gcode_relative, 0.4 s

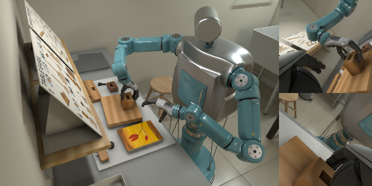R 436 -202 106, 26 -7 -96, -93 24 -27, 46, tips 15 16 125, 21 77 125, 4 78 126. L 419 18 159, 26 -51 -82, -38 73 -57, 96, tips 15 12 123, 21 -106 124, 4 -106 125. Camera 957 651 895, -46 -65 -60, -84 55 5

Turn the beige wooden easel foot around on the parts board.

T1 G91 G1 X-24.6 Y-2.0 Z8.1 A-0.3 B-0.3 C-16.1 S31.0
